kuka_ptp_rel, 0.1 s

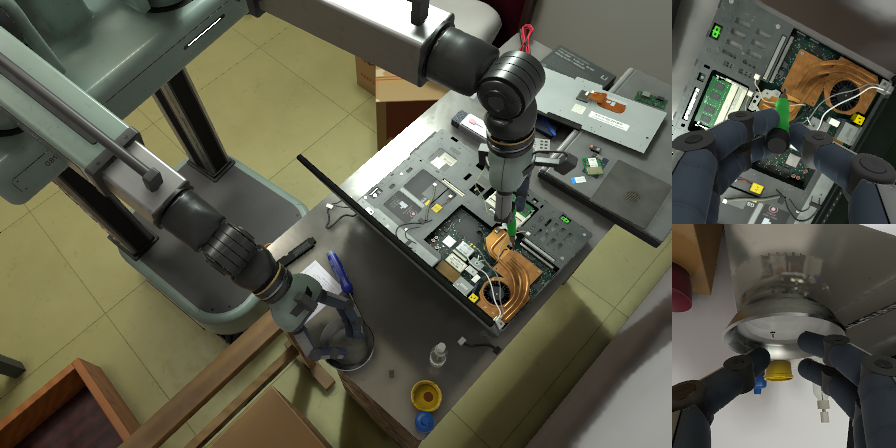R joints -3 69 73 9 -24 -103, 681 -124 37, 70 10 -71, -15 99 -1, 20, tips 0 -19 146, 12 18 147, -12 18 147. L joints 0 89 260 0 -76 104, 783 177 137, 22 1 -98, 25 -97 5, 6, tips 0 11 145, 12 -11 146, -12 -14 146. Torso joints 636. Camera 864 -259 828, -36 32 -87, 78 62 -10

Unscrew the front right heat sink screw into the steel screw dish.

R: GRIP(20.4)
L: PTP_REL {A1 -0.07, A2 0.00, A3 0.8, A4 -0.02, A5 0.05, A6 12.96}
L: GRIP(0.0)
L: SET_thumb({thumb_x 0.0, thumb_y 1.1, thumb_z 0.6})
